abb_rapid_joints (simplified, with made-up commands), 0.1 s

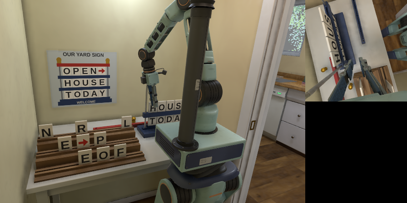R joints -13 13 3 123 -17 49 -63, 398 41 230, 0 -21 -98, -100 -1 0, 24. Torso joints 434. Base. Camera -571 482 572, 87 -39 -30, -39 -92 6
MoveAbsJ [-12.8,13.0,2.8,122.9,-16.7,48.8,-63.4], v10, fine, tool0;
g_MoveTo 24.2;
Set_torso [433.6];
Set_base [0.0,0.0,0.0];

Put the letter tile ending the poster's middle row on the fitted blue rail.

MoveAbsJ [-20.2,15.0,5.8,123.3,-18.3,49.7,-51.7], v400, fine, tool0;
Set_base [-0.1,0.2,0.0];
